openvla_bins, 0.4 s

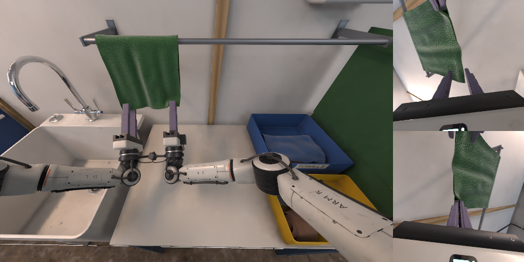R -91 -103 512, -6 -98 20, -2 -20 -98, 3. L -268 -86 528, -12 -96 25, 1 25 97, 40. Base. Head 0 45. Camera 1359, 0 -71 -71

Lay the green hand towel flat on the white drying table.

128 128 128 128 128 128 7 128 126 136 128 128 128 80 128 128 128 128 128
